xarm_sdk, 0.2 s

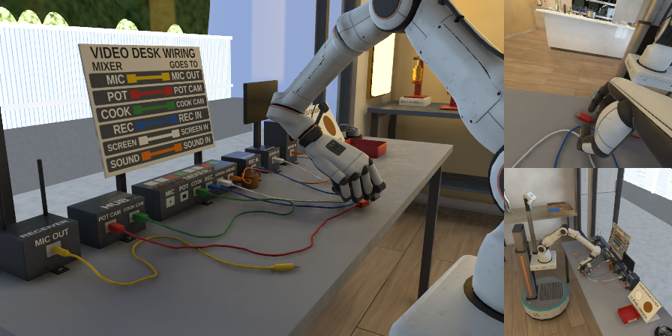R 497 -310 20, -5 -42 -91, -100 9 1, 17, tips 24 39 154, 24 94 157, 9 62 105, -14 57 94, -30 56 85. Base. Camera -19 665 372, 65 -72 -25, -74 -67 0
arm.set_servo_cartesian([497.4, -309.6, 19.9, 179.3, -24.9, -94.6])
arm.set_gripper_position(108)
arm.move_thumb(23.8, 39.3, 154.2)
arm.move_index(24.1, 94.0, 156.5)
arm.move_middle(8.8, 61.9, 105.2)
arm.move_ring(-13.8, 57.1, 93.8)
arm.move_little(-29.9, 55.7, 84.8)
base.move(0.0, 0.0, 0.0)

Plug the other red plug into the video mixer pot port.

arm.set_servo_cartesian([498.7, -310.0, 21.7, 179.2, -24.9, -94.6])
arm.set_gripper_position(109)
arm.move_thumb(23.8, 38.6, 154.2)
arm.move_index(23.8, 93.8, 156.3)
arm.move_middle(8.7, 61.7, 105.1)
arm.move_ring(-13.9, 57.1, 94.0)
arm.move_little(-29.6, 55.8, 84.3)
base.move(0.1, 0.0, 0.0)
